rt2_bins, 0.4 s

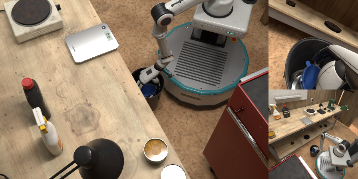R 365 -285 190, 13 10 -99, 58 -82 -1, 121, tips 21 -5 177, 34 138 178, 9 138 178, -14 57 94, -30 55 85. Camera 1459 8 2148, -47 -17 -86, -33 94 -1

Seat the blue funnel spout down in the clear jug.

0 128 128 121 128 128 128 28 128 128 128 128 128 128 128 128 128 128 128 128 128 128 128
